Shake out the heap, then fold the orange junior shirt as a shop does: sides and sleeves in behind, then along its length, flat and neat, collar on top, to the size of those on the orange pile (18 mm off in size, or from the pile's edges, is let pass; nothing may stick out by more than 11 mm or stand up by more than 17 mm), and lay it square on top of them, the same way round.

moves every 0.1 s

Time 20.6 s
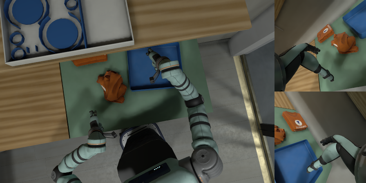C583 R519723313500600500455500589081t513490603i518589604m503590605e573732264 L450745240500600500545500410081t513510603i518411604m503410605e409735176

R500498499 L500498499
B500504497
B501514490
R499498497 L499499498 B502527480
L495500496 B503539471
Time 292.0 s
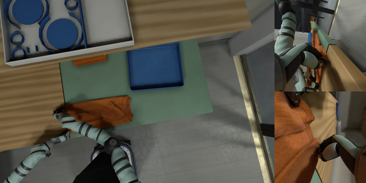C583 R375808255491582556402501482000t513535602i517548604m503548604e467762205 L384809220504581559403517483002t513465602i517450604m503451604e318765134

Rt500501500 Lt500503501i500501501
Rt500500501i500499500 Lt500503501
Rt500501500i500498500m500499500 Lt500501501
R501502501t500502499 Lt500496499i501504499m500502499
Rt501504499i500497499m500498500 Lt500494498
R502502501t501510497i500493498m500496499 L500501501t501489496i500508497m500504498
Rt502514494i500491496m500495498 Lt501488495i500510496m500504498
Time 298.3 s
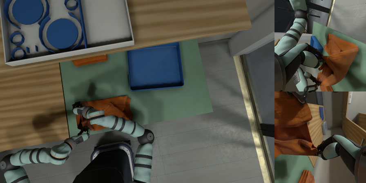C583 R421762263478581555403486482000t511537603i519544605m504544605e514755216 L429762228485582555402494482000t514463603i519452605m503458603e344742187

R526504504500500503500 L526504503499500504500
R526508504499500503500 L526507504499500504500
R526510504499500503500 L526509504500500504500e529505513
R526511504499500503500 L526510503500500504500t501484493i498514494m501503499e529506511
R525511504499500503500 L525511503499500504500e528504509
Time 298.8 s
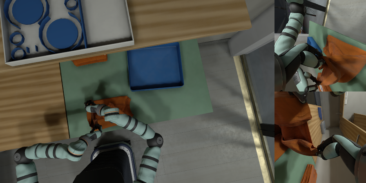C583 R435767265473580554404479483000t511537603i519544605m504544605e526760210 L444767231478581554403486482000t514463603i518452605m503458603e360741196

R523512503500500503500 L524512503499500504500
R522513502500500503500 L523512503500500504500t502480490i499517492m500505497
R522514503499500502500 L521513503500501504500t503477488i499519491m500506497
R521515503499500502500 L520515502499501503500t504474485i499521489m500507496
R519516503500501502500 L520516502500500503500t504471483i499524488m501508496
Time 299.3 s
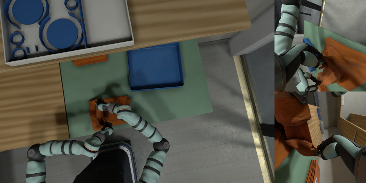C583 R448775268469579553405474483000t511537603i519544605m504544605e535765203 L456775233472580553404478483000t514463603i519452605m503459603e375743199

R519518503500501502500 L520517502500500503500t504470481i497525487m501507496
R519518503500500503500 L519518502500500503500
R518519502 L518519502500500503500m501506496
R516520502499500502500 L517519502499500503500t504470481
R515520502499500503500 L515519501499500503500
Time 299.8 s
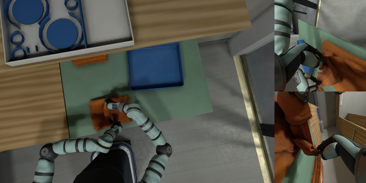C583 R459787270465578552406469483000t511537603i519544605m504544605e539771196 L467786235466579551406471483000t514462603i518451606m504461602e388747198

R514518502 L513517501500500503500
R511516501500500501500 L511515501500501503500
R508512500500500502500 L509512500500501502500t503473483i497524488m500505497
R505508500 L506508500500500501500t502478488i498520491m500503498
R502503499 L502503499t501485493i498515494m500501500
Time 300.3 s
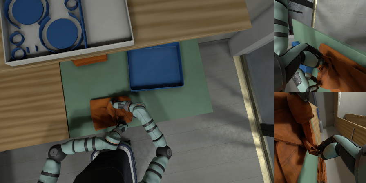C583 R465795271462576552408465483000t511537603i519544605m504544605e539776192 L473795236462577551408466483000t514462603i519451606m504461602e397749197

Lt501487494i498514495
R499498499
hold
L499499499
hold
R499498499 L498499499
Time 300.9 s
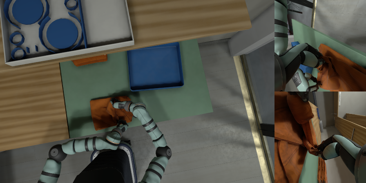C583 R465796271462576552408466483000t511537603i519544605m504544605e539776192 L473795236462577551407466483000t514463603i518451606m504461603e397750197

R498498499
hold
hold
hold
R501498499 L500499499
R503499499 L502500499
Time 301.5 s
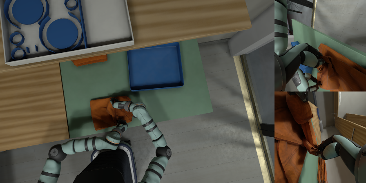C583 R465796271462576552408466483000t511537603i519544605m504544605e539776192 L473795236462577551407466483000t514463603i518451606m504461603e397750197

R505500499 L504500499
R507501500 L506500499
R509502500499500500500 L508502499
R510502500 L509503500e511495499
R510502500 L508502500e511492500
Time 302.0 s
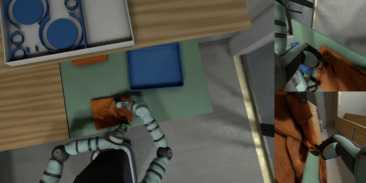C583 R469797271462577551408465483000t511537603i519544605m504544605e540776191 L477797236462577551408466483000t514463603i518451606m504461603e401749196

R510503501 L508502500e512493500
R509503501 L508503500e511495499
R509503500 L508504500e511496498
R509503501 L508504500e512496498
R509504501 L508504500e512496498
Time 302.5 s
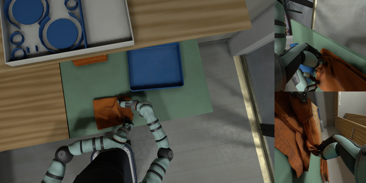C583 R475800272462577551408465483000t511537603i519544605m504544605e541776189 L482800237462577551408466483000t514463603i518451606m504461603e407746195

R508504500 L507504500e511496497
R507503500 L505503500e510495498
R504502500 L504501500e508496498
R503501500 L502501499e506498499
hold
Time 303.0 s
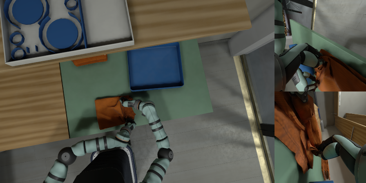C583 R479802273462577551408465483000t511537603i519544605m504544605e541777189 L485802238462577551408466483000t514463603i518451606m504461603e411743194

L500499499
hold
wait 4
L499497498
hold
L499498499
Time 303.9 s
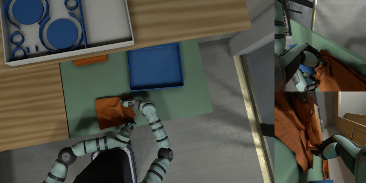C583 R479802273462577551408465483000t511537603i519544605m504544605e542777189 L485802238462577551407466483000t514463603i518451606m504461603e412743194

hold
hold
R498498498 L498498499
R496498498 L496498499 B500498500
R494498499 L494498498 B499495500
R493498500 L492499499 B498492500
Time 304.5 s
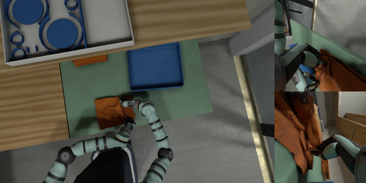C583 R478802273462577551408466483000t511537603i519544605m504544605e542777189 L485802238462577551407466483000t514463603i518451606m504461603e411743195

R491499499 L491499499 B498490500
R488498498 L488498499 B498489500
R486498499 L486498499 B497487500
R484498499 L484498499 B497486499
R485498499 L485498499 B497486499
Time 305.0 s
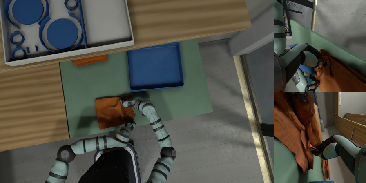C583 R479803273462577551408465484000t511537603i519544605m504544605e546778190 L485802238463577551407466483000t514463603i518451606m504461603e411743197

R486498499 L485499499 B497486500
R485498499 L485499499 B497486500
R486498499 L486498499 B498487500
R487498499 L487498499 B498488500
R489498499 L489498500 B498490500
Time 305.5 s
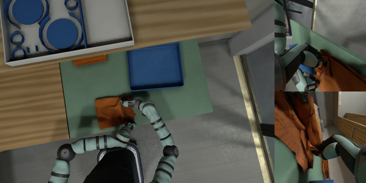C583 R479803273462577551408465484000t511537603i519544605m504544605e550779192 L485802238462577551407466483000t514463603i518451606m504461603e410743199

R491498499 L491498499 B498492500
R493498498 L493498498 B499494500
R496498498
hold
hold
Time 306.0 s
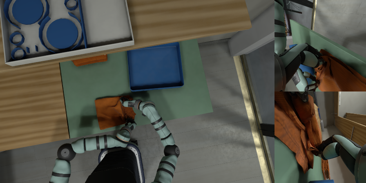C583 R479803273462577551408465484000t511537603i519544605m504544605e551779193 L485802238462577551407466483000t514463603i518451606m504461603e411743199

hold
hold
hold
hold
hold
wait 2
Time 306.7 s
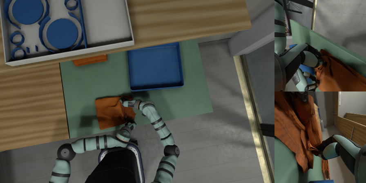C583 R479803273462577551408465484000t511537603i519544605m504544605e551779193 L485802238462577551407466483000t514463603i518451606m504461603e411743199

hold
R498495499 L498496499
R497492498 L497492498
R497489498 L497488498
R496485498 L496486498
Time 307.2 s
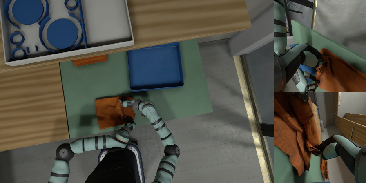C583 R478799273462577551408465484000t511537603i519544605m504544605e552778193 L485799238462577551407466483000t514463603i518451606m504461603e409741199

R495482498 L494484498
R494481498 L493482498
R493481497 L493481497
R493481497 L493480497
R493480497 L493481498
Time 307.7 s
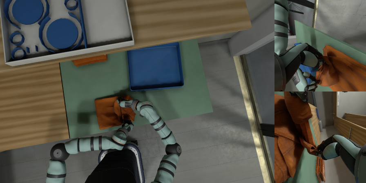C583 R475790272462577551408466484000t511537603i519544605m504544605e553774196 L481789237463577551407466483000t514463603i518451606m504461603e405736201

R493480497 L492481498
R491480497 L491480497
R490479497 L490479497
R488477497 L489478496
R488477497 L487477496
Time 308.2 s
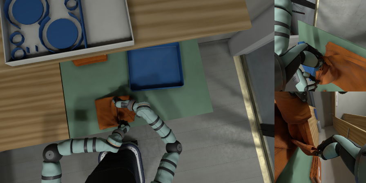C583 R469778271462577551408465484000t511537603i519544605m504544605e553769200 L476779236463577551407466483000t514463603i518451606m504461603e400729201

R488478497 L488478497
R489480497 L489480497
R491484497 L491484497500500501500
R493488497 L493488498
R497494498 L498494499
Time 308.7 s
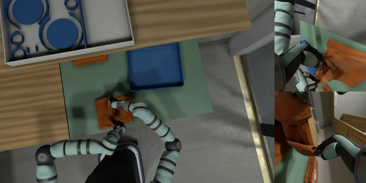C583 R465771270462577551408466484000t511537603i519544605m504544605e551765204 L471770235462577551408466483000t514463603i518451606m504461603e395722201

R501499499 L501500499
R506506500 L506506500
R510511501 L511511501
R513514501 L513514501
R515515501 L514516501
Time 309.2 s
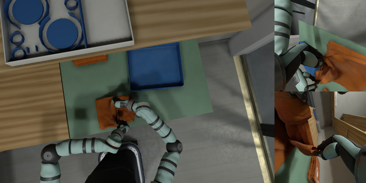C583 R470776271462577551408465484000t511537603i519544605m504544605e553767201 L477776236462577551408465483000t514463603i518451606m504461603e399726201

R514516502 L514517501
R512516501 L513516501
R511515501 L511515501
R510515501 L509514501
R509514500 L509514500
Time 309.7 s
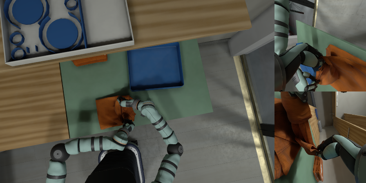C583 R477786273462577551408465483000t511537603i519544605m504544605e555771197 L484786237462577551408465483000t514463603i518451606m504461603e407732201

R509514500 L509514500
R508514501 L508514501
R508515501 L507515500
R507515500 L507516500
R506515500 L506515500
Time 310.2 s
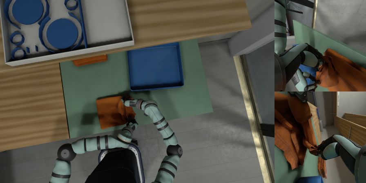C583 R482795274462577551408465483000t511537603i519544605m504544605e555775194 L488795238462577551408465483000t514463603i518451606m504461603e413738200

R505514500 L505513499
R504512499 L504512500
R503508499 L503509499
R502505499 L501505499
R500502499 L500502499
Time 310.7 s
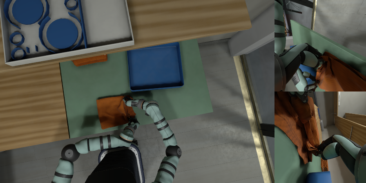C583 R484801274462577551408465484000t511537603i519544605m504544605e554778192 L490801239462577551408465483000t514463603i518451606m504461603e416743198

hold
hold
hold
hold
hold
hold
L499498499
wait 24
R501498499t503512495i498492496m500495497 L500499499t501488495i499513495m500499500
R502499499t503503498i499499498m500501499 L502499499t500497498i500506497m500493501
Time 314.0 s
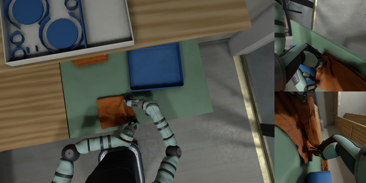C583 R484801274462577551408465484000t511537603i518544605m504544605e554778192 L491802239462577551408465483000t514463603i517451606m504461603e416743198

R502500499t502491501i499508500m500509500 L502499499t499509501i500497499m500486503
R502499499t502485502i500512501m500512501 L502499499501500499500t499515501i500492499m500485502
R502499500t502484502i500511501m500512501 L502499500t499516501i500491500m500486502
R502499500501500499500i500508500 L501499500t500510501i500494501m500493501
R502499499t500496500i500503500m500503500 L501499500t500504500i500498500
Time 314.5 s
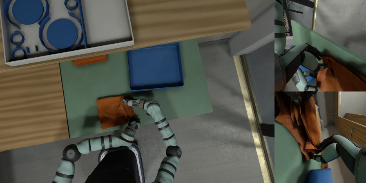C583 R486802274463577552407466483024t513521604i518557605m503557605e554778192 L492802239462577552407466483023t513478604i518443606m504443605e417743198

R502499499i499500500m500500499 L502500499
R502499499i500499500m500499500 L502499499
R501499499 L501499499
hold
L500499499
R500498499
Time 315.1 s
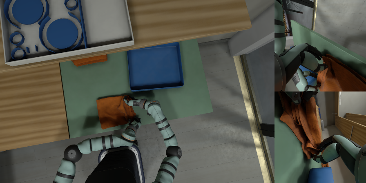C583 R487803274463577552407466483023t513521604i518557605m503557605e554778192 L493803239462577552407466483023t513478604i518443605m504443606e419744197

R500498499 L499498499
hold
R499498499
hold
R500498499 L500499499
R502499499 L502499499
R504500500 L504499499500500499500
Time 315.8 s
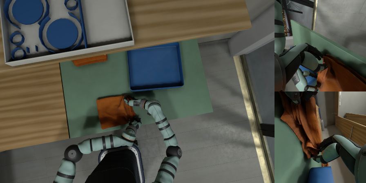C583 R488803275463577552407466483023t513521604i518557605m503557605e554778191 L494803240462577552407466483023t513478604i518443605m504443606e419744197

R506499500500500499500 L506499500500500498500e506496499
R507498500 L507499501500500497500e508494500
R509498500500500499500 L509498500501501497500e507495499
R509496500500500498500 L509496499501501496500e505497499
R509493499500500497500 L508493500501500494500
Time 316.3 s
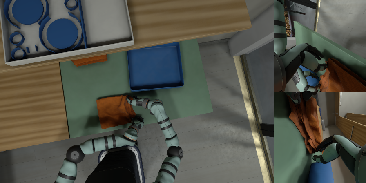C583 R492803275464578552407468483023t513521604i518557605m503557605e556776191 L499803240467578552406471484023t513478604i518443605m504443606e423741197

R506492497500500496500 L505491499501500494500
R502491496501500497500 L501490498501500495500
R500489496501500498500 L499490497501500495500
R500488496500500498500 L499489496501500495500
R500488496500500498500 L499488497501500496500
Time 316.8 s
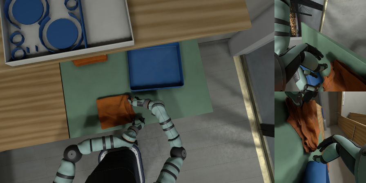C583 R494798274468579552405473483023t513521604i518557605m503557605e560773191 L500798240475581554403481483023t513478604i518443605m504443606e419741198

R498488496501500498500 L498488498501500497500
R498489497 L497490498501500497500
R498491497500500499500 L498492498
L499495498500500499500
R499497498 L499497499
